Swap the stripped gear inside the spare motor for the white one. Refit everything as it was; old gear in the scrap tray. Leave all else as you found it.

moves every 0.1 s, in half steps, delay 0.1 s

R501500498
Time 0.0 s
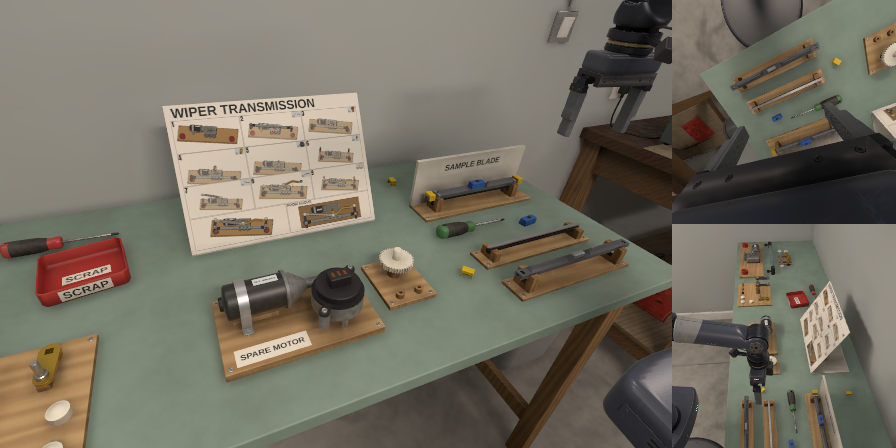C534 R615557408500600500403500475110e640477330

B501503501
B503512503
B505524507
B507535510
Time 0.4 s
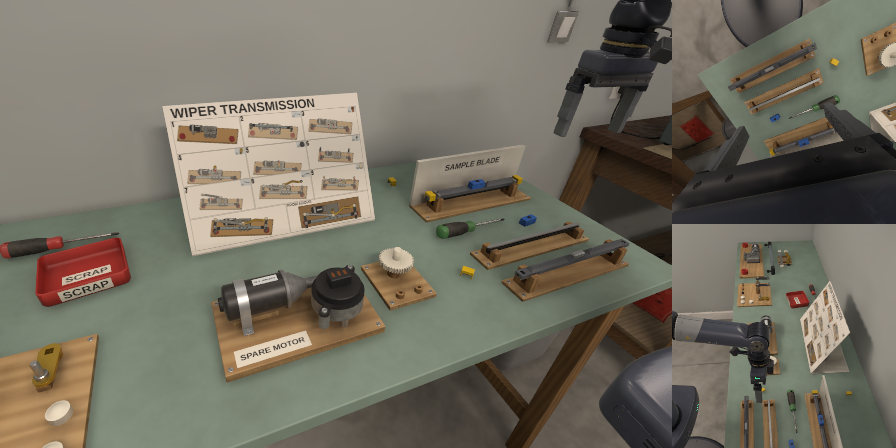C534 R611557408500600500403500474110e638477330

B509544513
B510552515
B511558517
R498498499 B512562518
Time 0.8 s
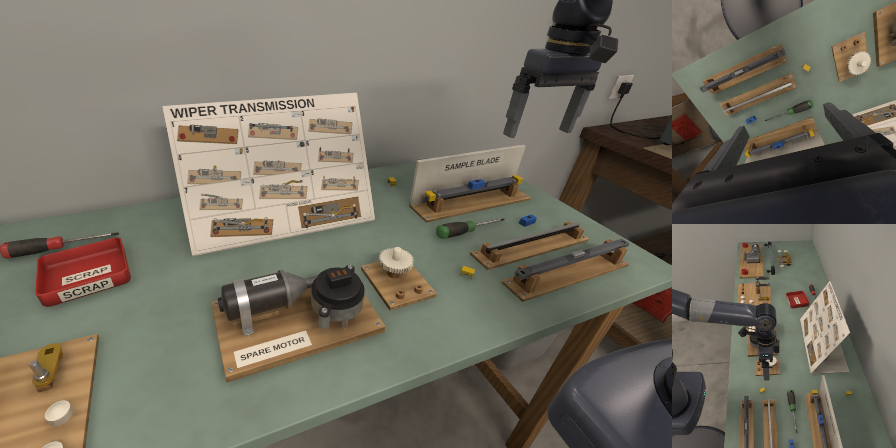C534 R585557405500600500405500470110e618477328

B513562518
B513562518
B512559518
B510553516
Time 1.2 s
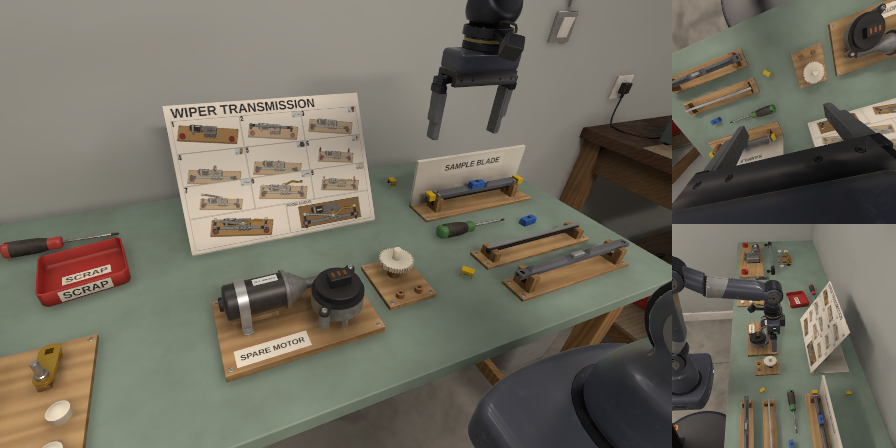C534 R551557399500600500406500465110e588477324

B509545513
B508536510
B506526508
B503515505
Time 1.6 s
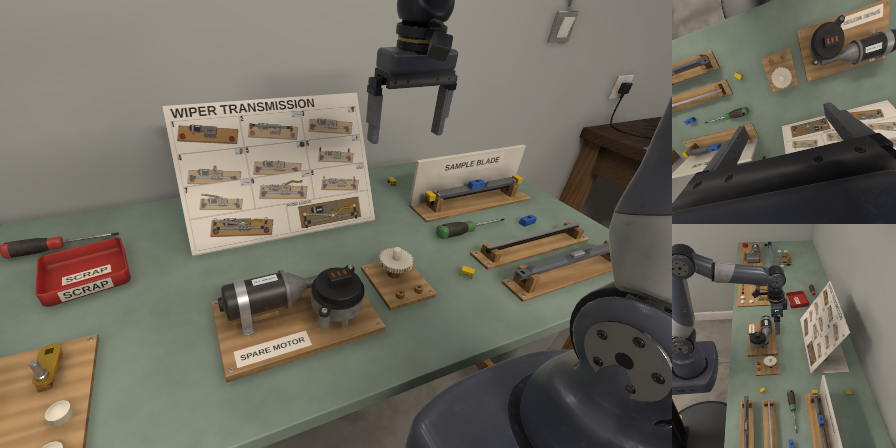C534 R528557394500600500408500461110e567477320

hold
hold
hold
hold
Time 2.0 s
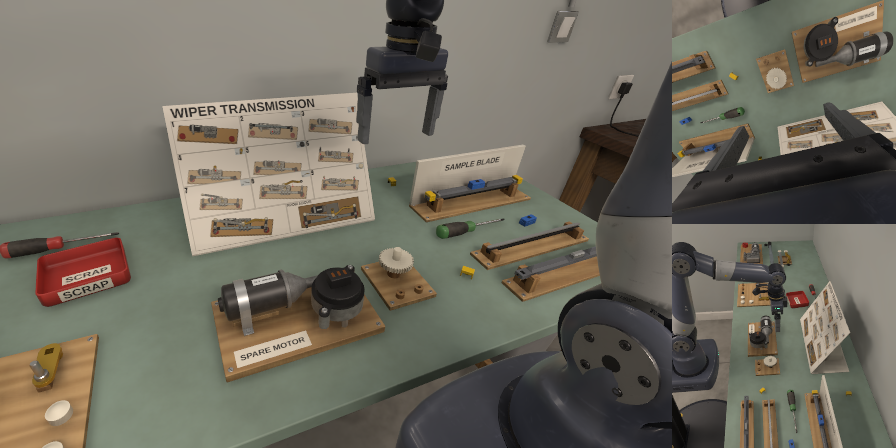C534 R526557393500600500408500461110e563477319

hold
hold
hold
R515520505487476493460
R531540512475450485460
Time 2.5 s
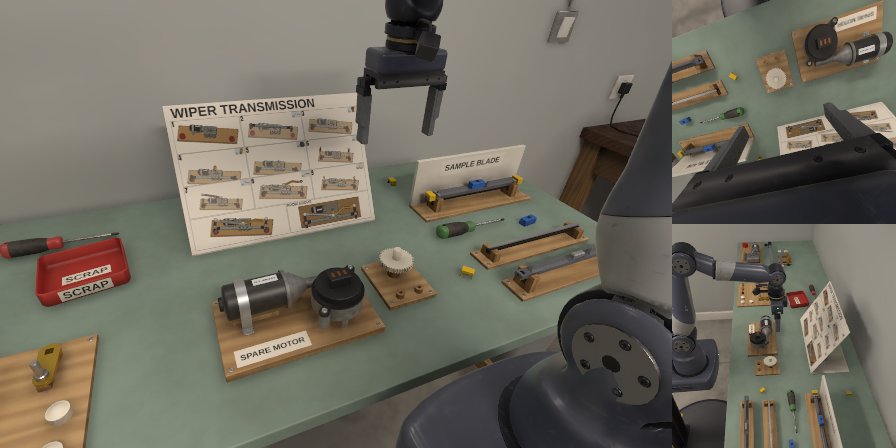C534 R526557393500600500408500461110e563477319

R542556521468434478460
R549562522468426470460
R556570527471422464468
R560574534477422461500
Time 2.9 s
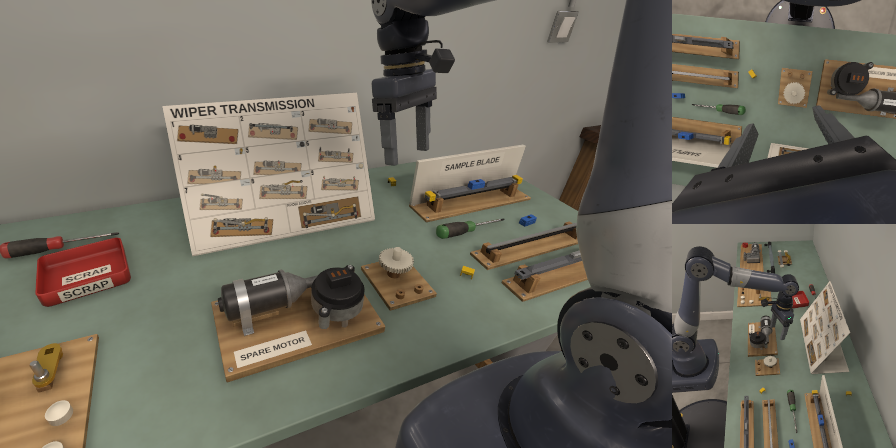C534 R534568397521596483436500423077e556482335

R564578541484422457500
R565580545490422455500
R565584548498424455500
R564586552504428458500
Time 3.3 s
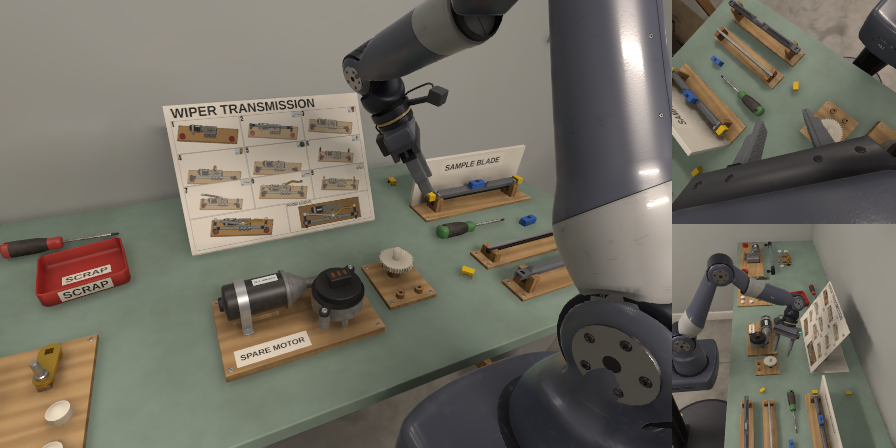C534 R547586405558581493489499401054e547491347

R556578546506440466500
R546568539509452475500
R533550529509466483500
R522536520506476489500
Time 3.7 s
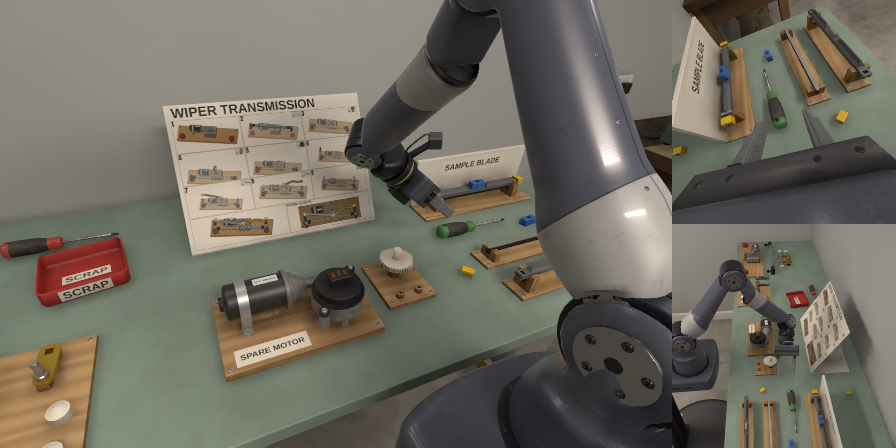C534 R559603416574563526534499406054e542499356

R513516510504488496500
R504504502
hold
R501498499500500500500
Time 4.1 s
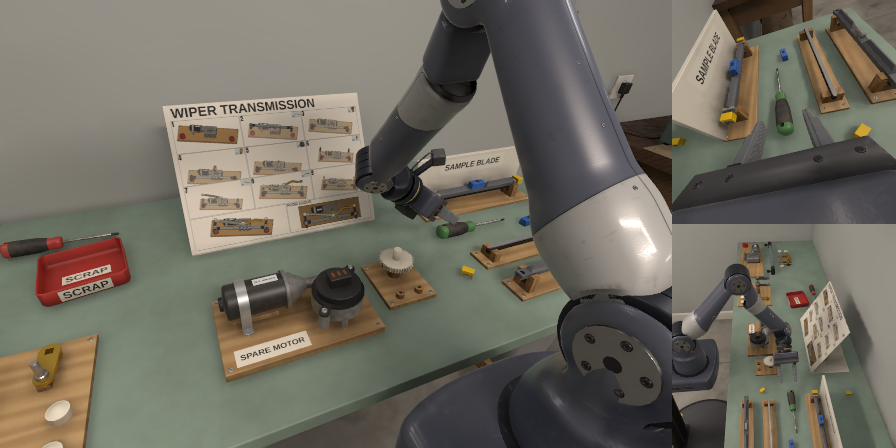C534 R562608419573558536544500410054e541502359

R501498499
R503504500
R511526512501502499500
R521550522501506499500
R522554520500506500500
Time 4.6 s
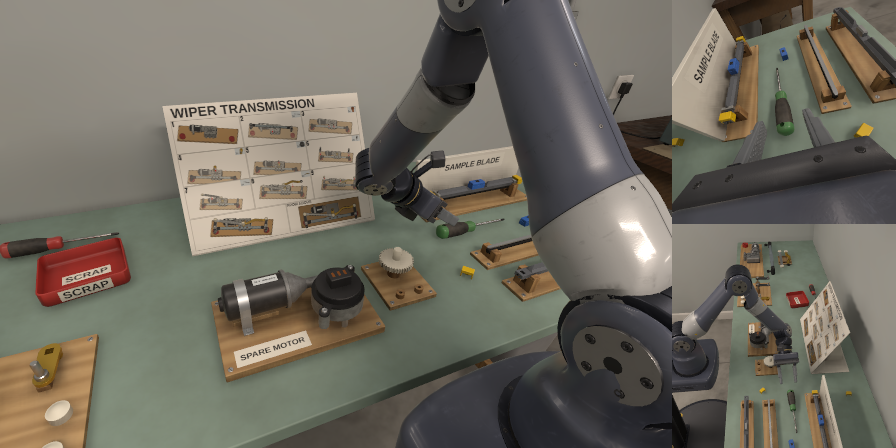C534 R563610420574557536544500410054e540504361

R521548516501504501500
R520540512
R518532507
R511516503
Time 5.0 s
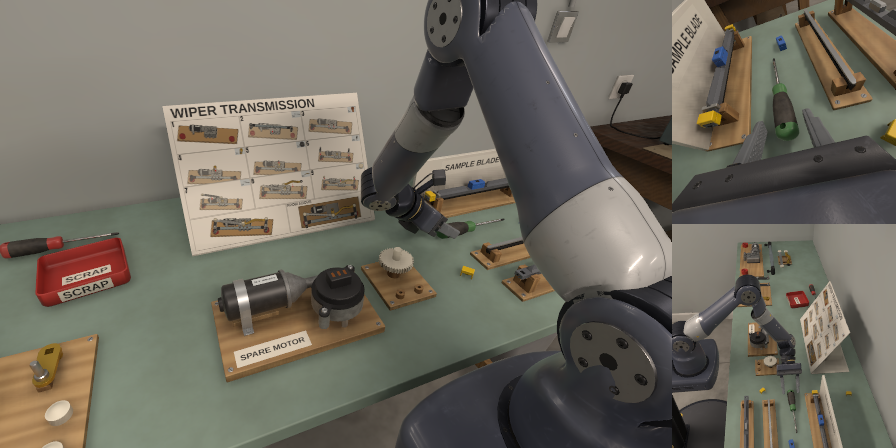C534 R568621424575557533541500409054e541512369

hold
R501500499
R501500499500500500460
R501498499500500500460
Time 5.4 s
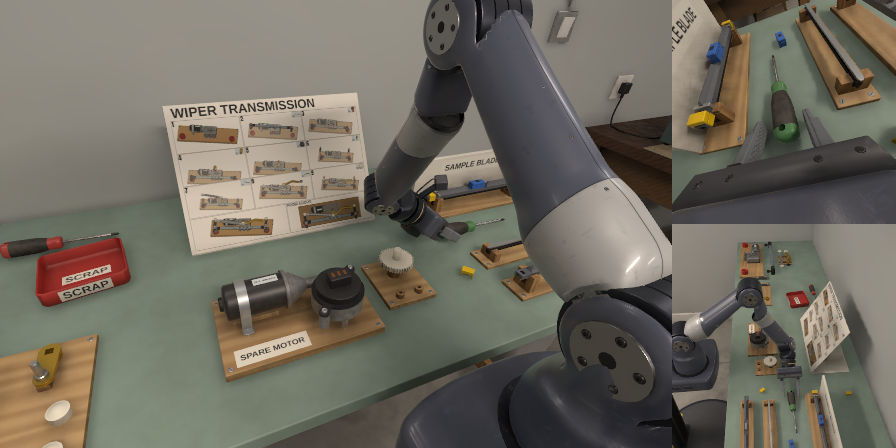C534 R569624425575557534541500409054e541514370

R501498499500500500460
R500498497500500500460
hold
hold
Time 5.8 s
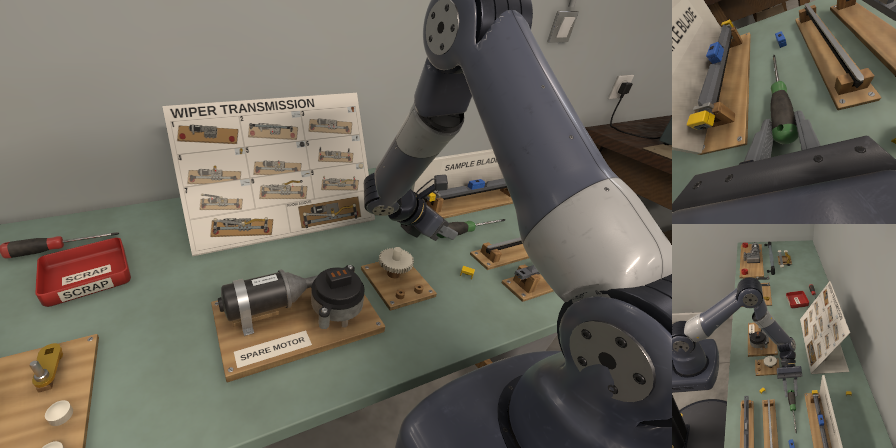C534 R569624425575557534541500409033e541514370

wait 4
R503498497
hold
hold
hold
R501464499499502501500
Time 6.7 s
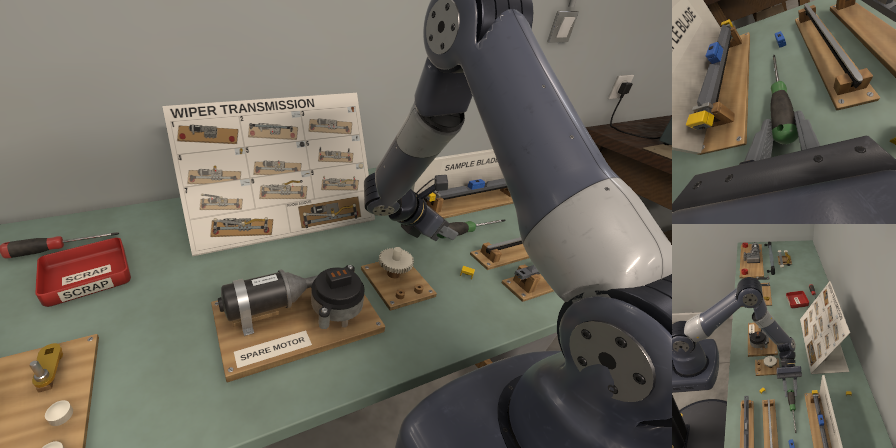C534 R569624424575557534541500409033e541514370

R493432496498502504500
R469418485494506517500
R440418475488512531500
R417416468485518542500
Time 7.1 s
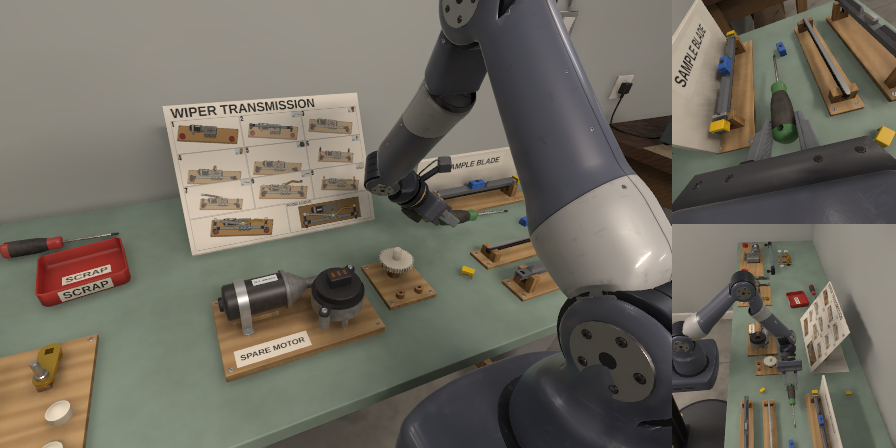C534 R566612423572562530539500408033e544504363

R405420464483520549500
R393418461483520555500
R386422459485522559500
R381426459487524562500
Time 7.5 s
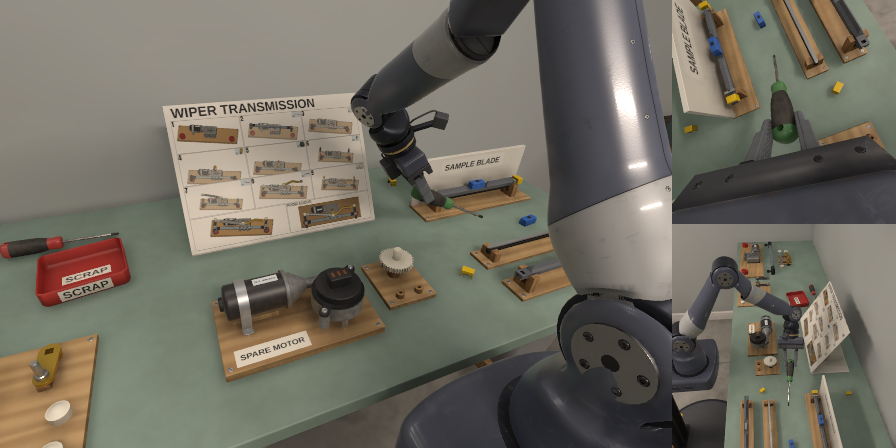C534 R546595416548587513525500403033e548491348

R378430459490524565500
R375436459491522566500
R375446462494522566500
R378462465499524565500
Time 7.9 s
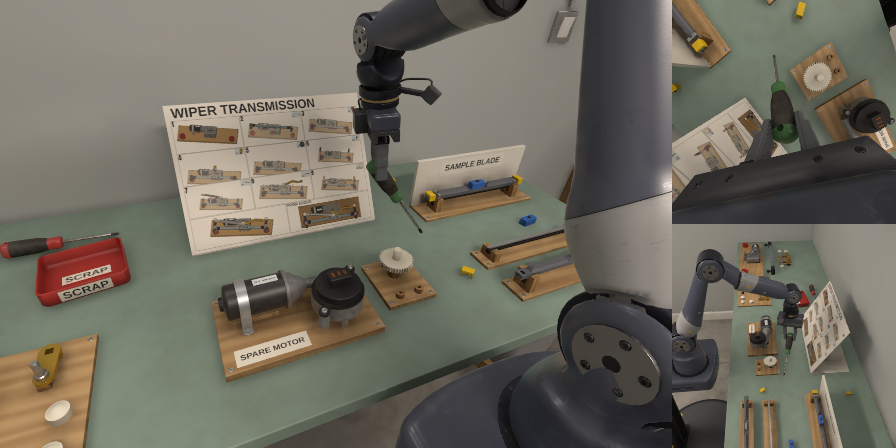C534 R519580407504600501508500400033e553484338

R382476466501524562500
R399490472503520555500
R424504479502516542500
R455526488502510526500
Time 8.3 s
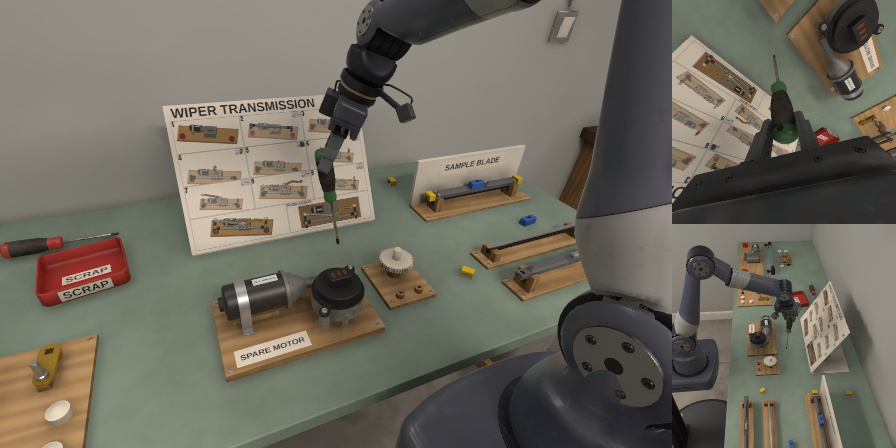C534 R494574400460592504492501400033e555481331

R485542495501504510500
R497540497
R501526499
R501512499
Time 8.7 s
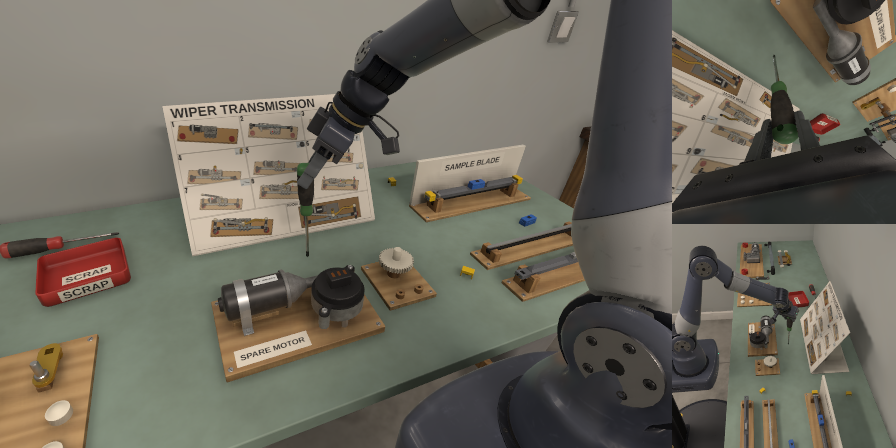C534 R488581398450586507487500401033e553482333

R503504500
hold
hold
R501502499500500500509
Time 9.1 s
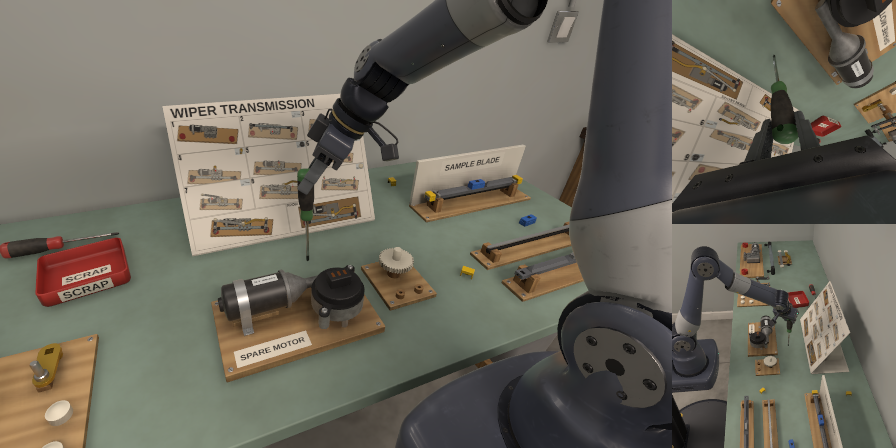C534 R488583398450586507487500401033e553483334

R501506499
R501506499497500486500
R504506499495500472500
R504508499495500466509
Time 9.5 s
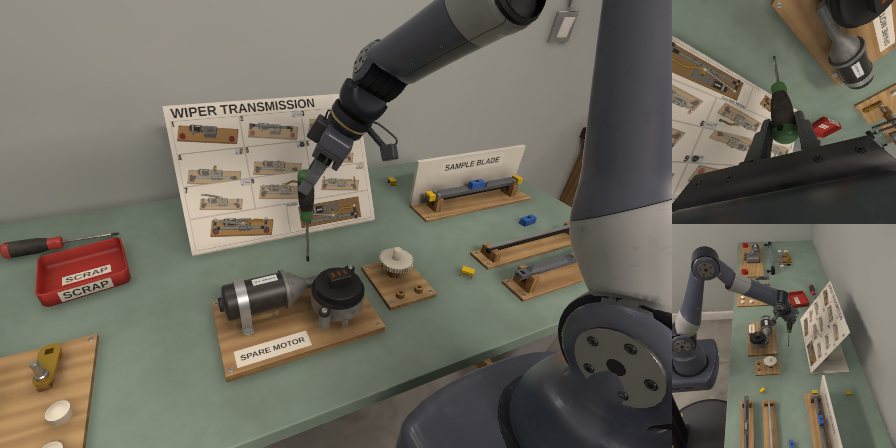C534 R488584398453588506487500401034e552483335

R507508499497500465500
R507508499495500463500
R507510499495500463500
R507512499495500463500
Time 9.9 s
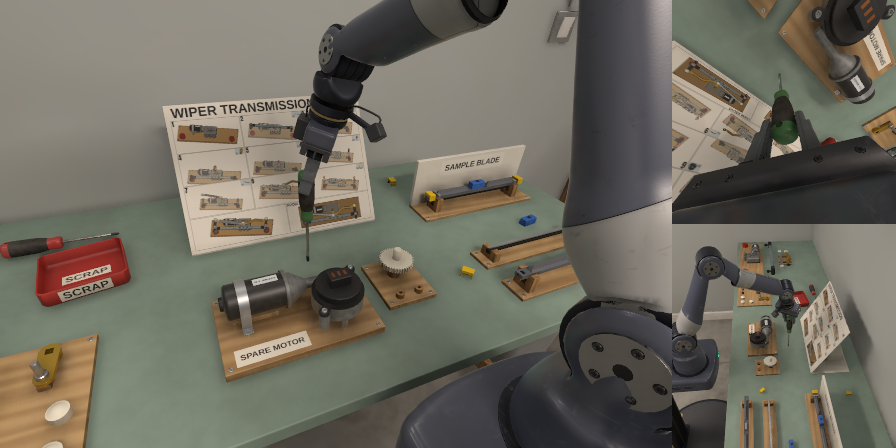C534 R489584398477597503487499401034e546485336

R507516499497500465500
R506526500498500477500
R504534499
R504528499500500497500
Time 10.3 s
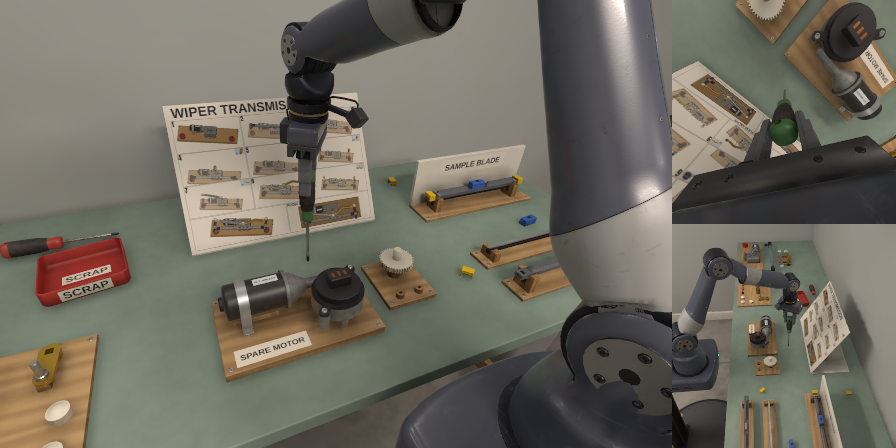C534 R490586398499600500487500401034e540489340

R504518499
hold
hold
R504510499500500500490
R504504499500502500500
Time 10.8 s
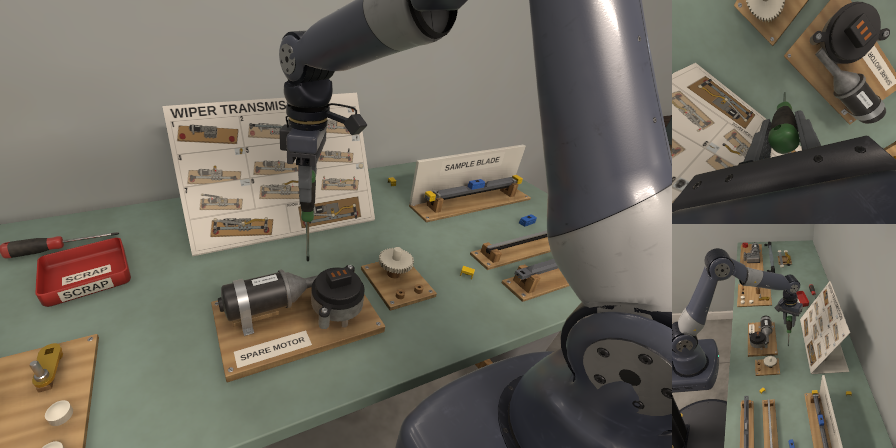C534 R490588398500600500487500401034e539490340

R506476497501510499500
R507446496501524499500
R513442488500556500500
R522464479499586501500
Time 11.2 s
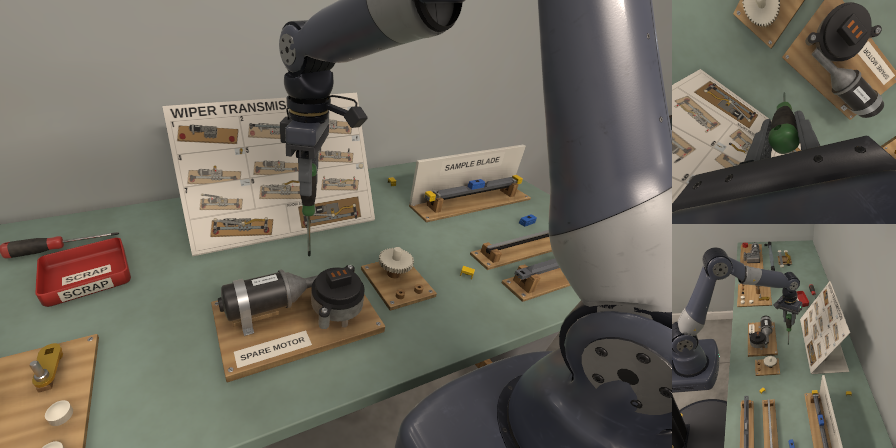C534 R490583397500600500478500402033e541488338

R525474474500602500500
R526476472500606500500
R525476471500606500500
R526474469500604500500
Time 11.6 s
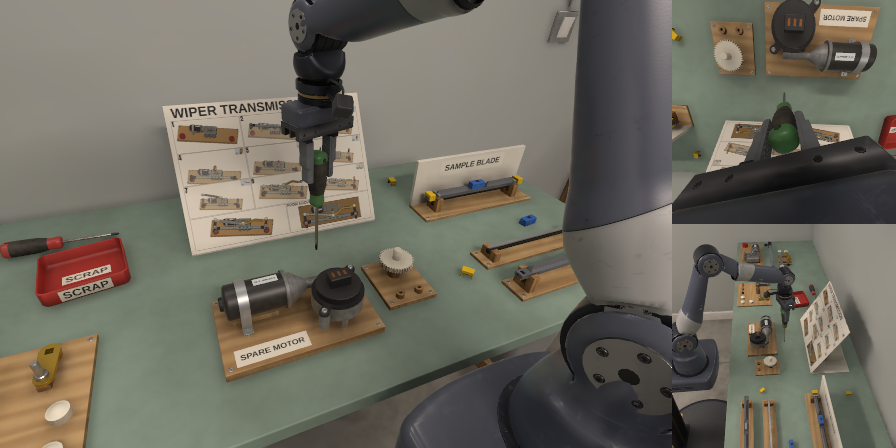C534 R495576392500600500419500441033e546484332

R528472465500606500500
R528472465499606501500
R528472465499606501500
R528470462500606500500
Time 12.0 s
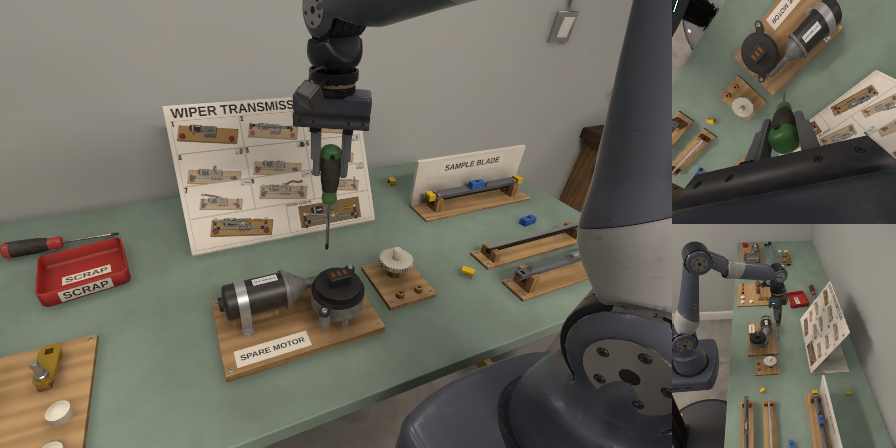C534 R500570385500600500401500517033e552480325

R529468461500604500500
R532466458499604499500
R532466458499600499500
R531470460500590500500
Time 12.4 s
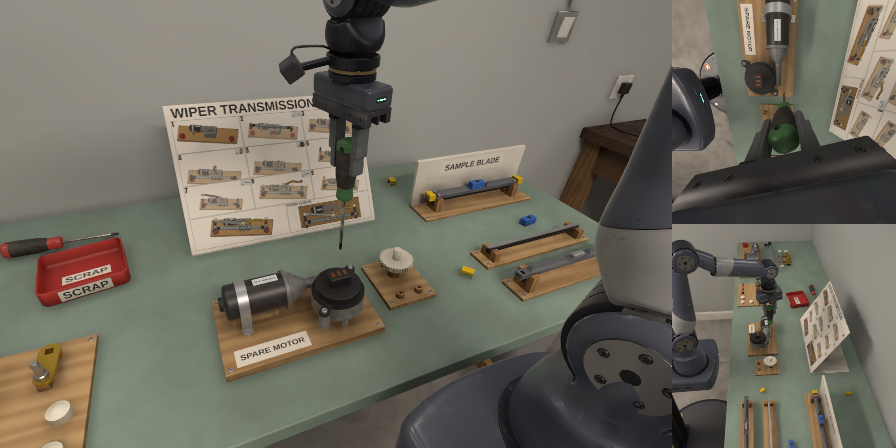C534 R507564377500600500443500582033e559477316

R520496472500558500500
R510520487500526500500
R503520497
hold
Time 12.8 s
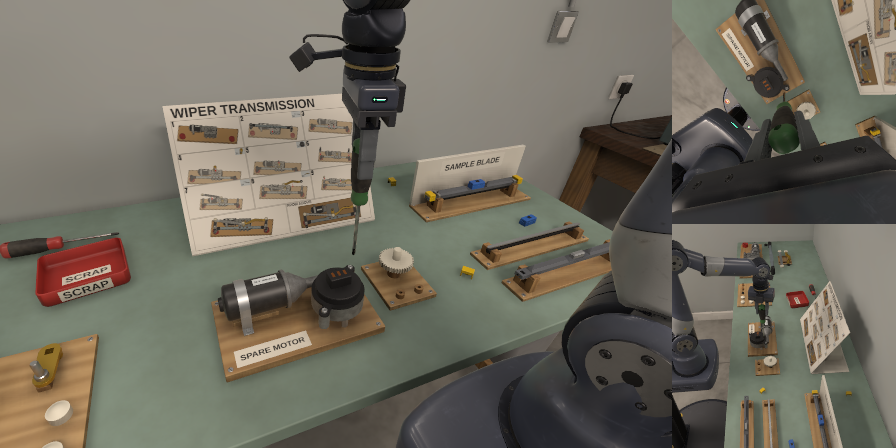C534 R511562371500600500485500599033e564475310

R501500501500500500500
hold
R501502501
R498518507
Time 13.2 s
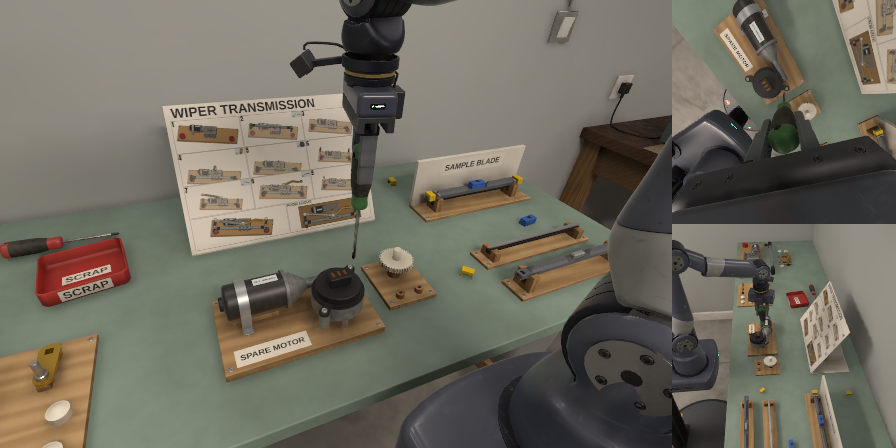C534 R511564371501600500486500599033e563475311

R495534513
R497534511
R500524503500492500500
R503510500500450500500
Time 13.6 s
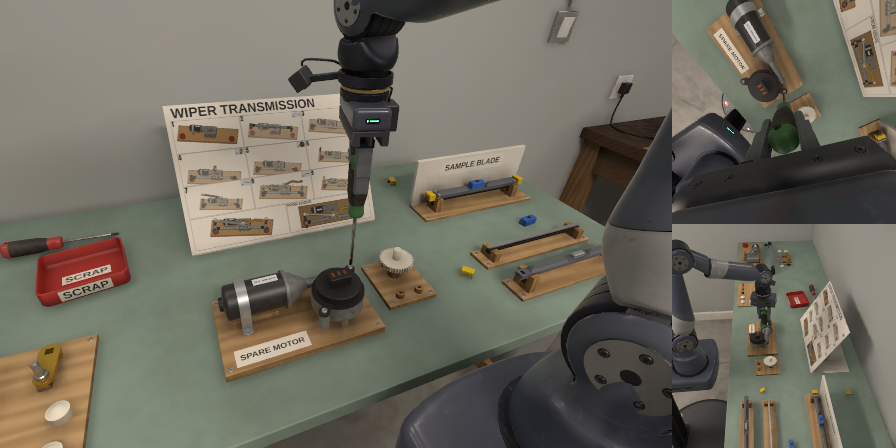C534 R510569373501600500486500599033e561476314

R503504500501406501500
R503504500500386500500
R503504500500382500500
R503504500500380500500
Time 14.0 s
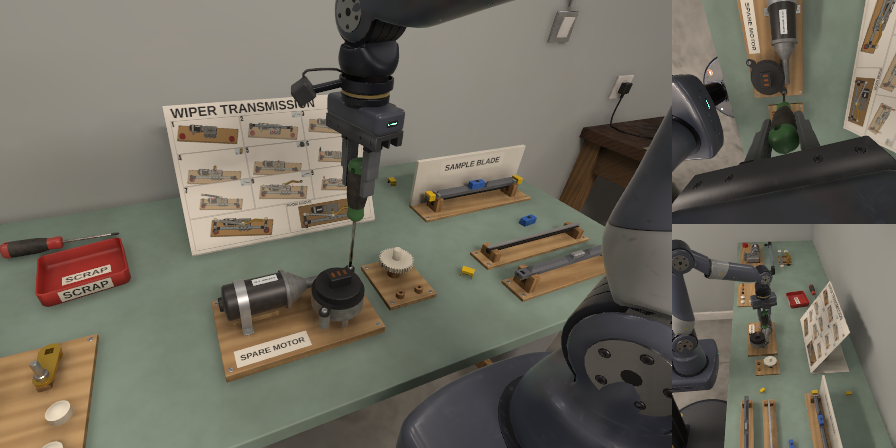C534 R510570373500600500434500575033e561476314

R504504502500378500500
R501504501500380500500
R501504501500388500500
R503504500500430500500
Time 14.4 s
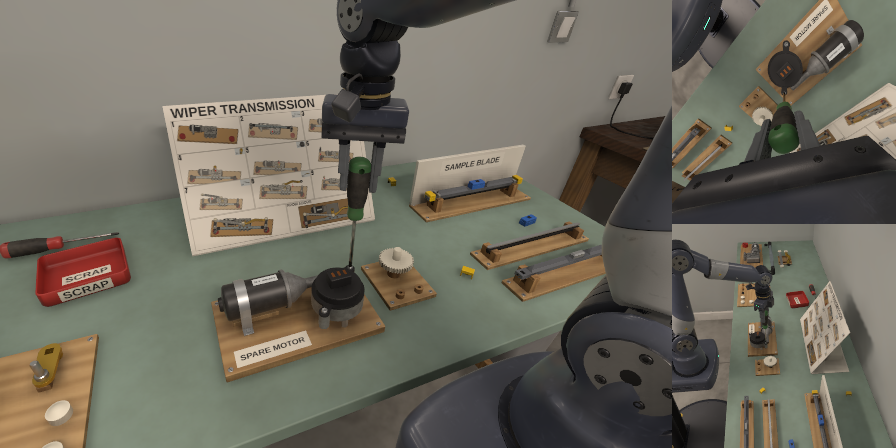C534 R510570373499600500400499495033e561476314

R503504500500474500500
hold
hold
R501504499501450499500
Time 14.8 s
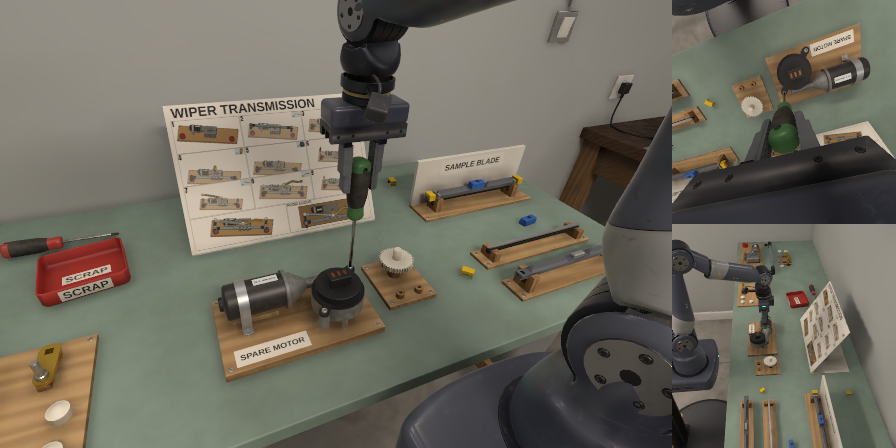C534 R510570373499600500407499464033e561476314

R500504500501402499500
R500502500500382500500
R500502500500382500500
R500502500500382500500
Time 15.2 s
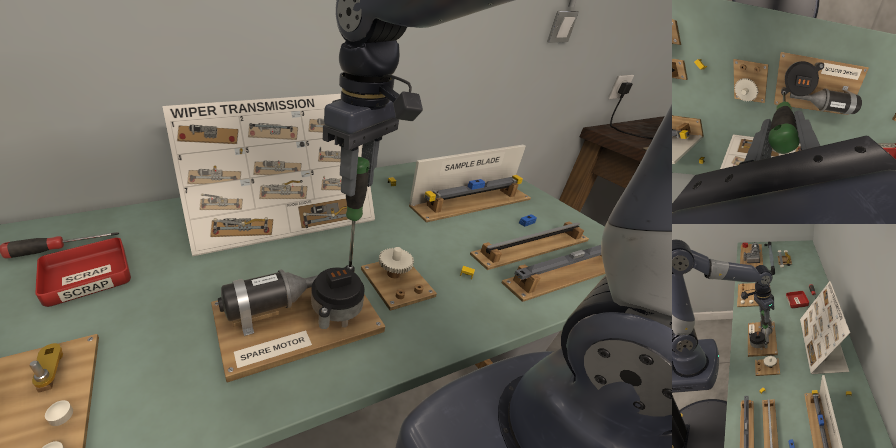C534 R510570373499600500442500418033e561476314

R500502500500380500500
R501502499500380500500
R501502499500382500500
R501502499500380500500
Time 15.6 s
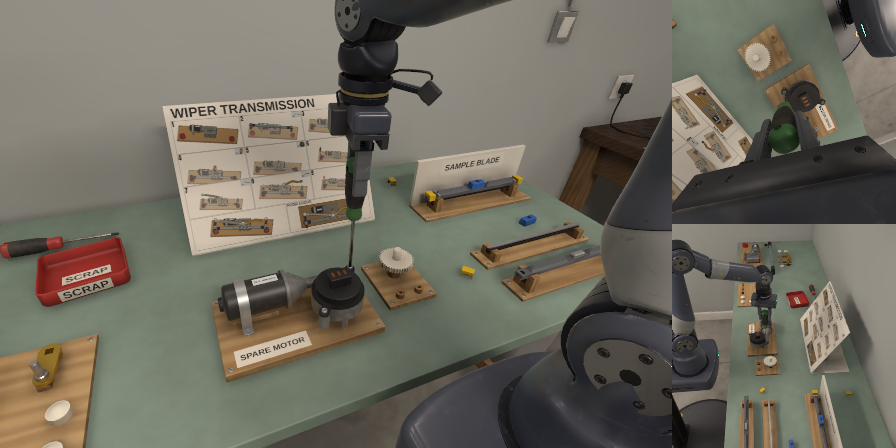C534 R510570373499600500527500404033e561476315

R501502499500378500500
R503502500500380500500
R503502500500382500500
R501502499500380500500
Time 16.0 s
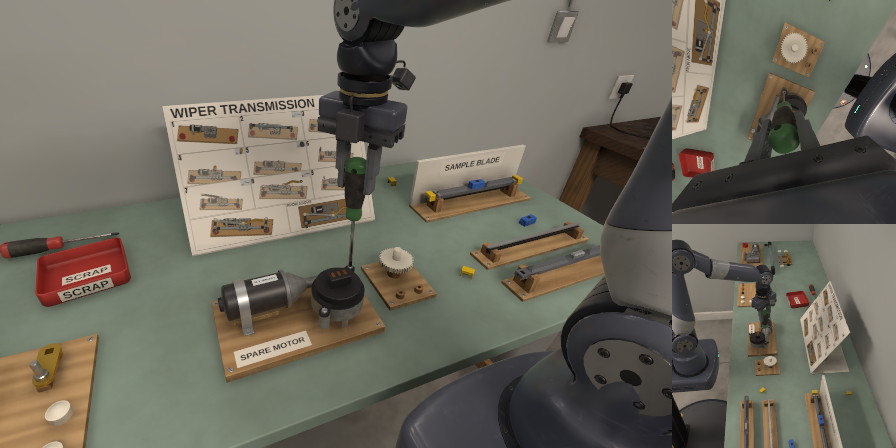C534 R509570373500600499592500462033e560476315

R501502499500388500500
R503502500500430500500
R503502500500474500500
hold
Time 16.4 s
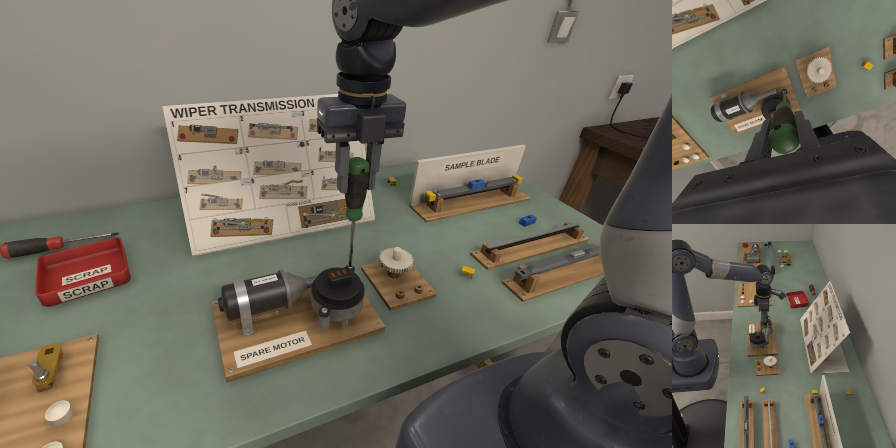C534 R509570373500600499594500534033e560476315

hold
R503494500
R503488500500508500500
R503488500500548500500
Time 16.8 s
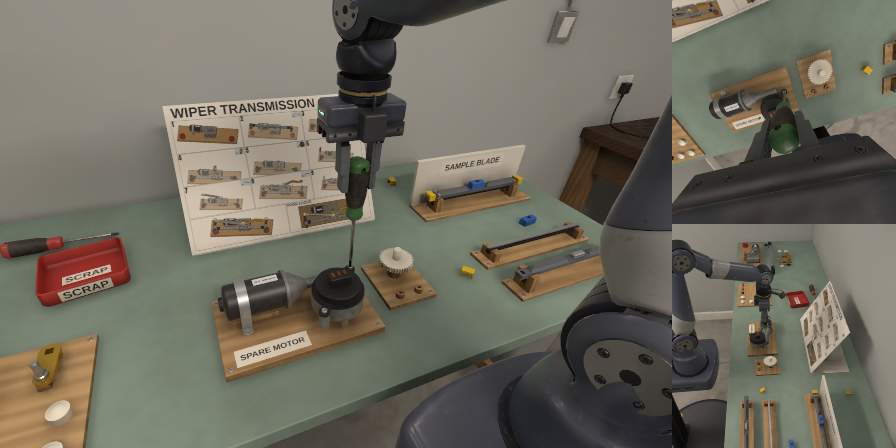C534 R510569373500600499594500535033e560476315

R500494500500594500500
R501498501500614500500
R501500501500616500500
R503498500500618500500
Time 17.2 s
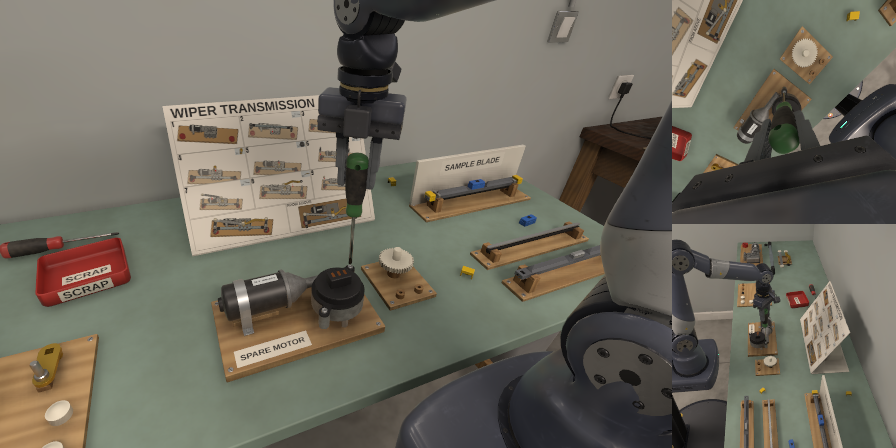C534 R510568373500600499595500467033e561476314

R503498500500618500500
R503498500500616500500
R503500500500620500500
R503500500500618500500
